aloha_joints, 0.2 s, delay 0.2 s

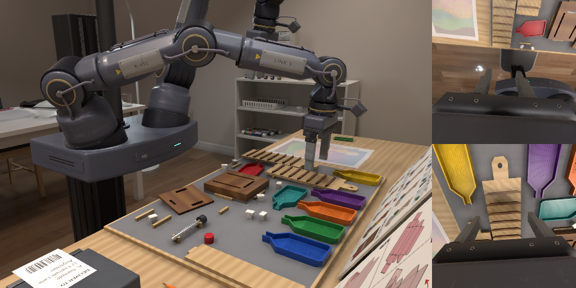R joints -30 84 -4 29 -12 80 35, 596 115 68, -5 0 -100, -3 -100 0, 93. L joints -22 13 -10 100 -15 82 16, 377 193 271, -17 1 -98, -3 -100 0, 46. Torso joints 535. Base. Camera 853 -721 354, -54 80 -28, 83 56 -1
[-0.386, 0.229, -0.168, 1.743, -0.268, 1.431, 0.288, 0.42, -0.527, 1.460, -0.067, 0.508, -0.216, 1.392, 0.614, 0.85, 0.535, 0.000, 0.000, 0.000]

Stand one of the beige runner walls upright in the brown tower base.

[-0.386, 0.229, -0.168, 1.743, -0.268, 1.431, 0.288, 0.42, -0.514, 1.491, -0.071, 0.541, -0.219, 1.319, 0.616, 0.85, 0.535, 0.000, 0.000, 0.000]
